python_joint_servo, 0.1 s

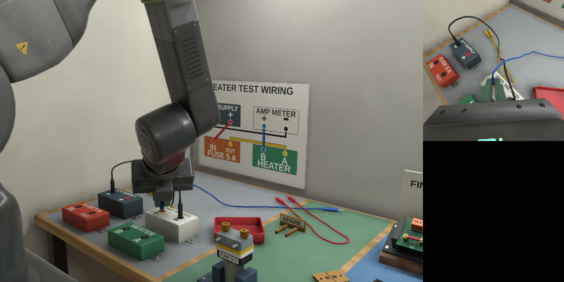R joints -7 53 105 112 29 -150, 494 179 68, 43 51 -74, 77 -64 0, 7. Torso joints 418. Base. Camera -28 -394 347, 75 63 -20, 64 -77 0
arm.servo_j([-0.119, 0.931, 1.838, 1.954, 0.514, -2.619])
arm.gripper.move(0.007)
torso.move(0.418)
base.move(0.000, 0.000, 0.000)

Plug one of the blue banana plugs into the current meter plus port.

arm.servo_j([-0.129, 0.959, 1.822, 1.954, 0.491, -2.614])
arm.gripper.move(0.000)
torso.move(0.417)
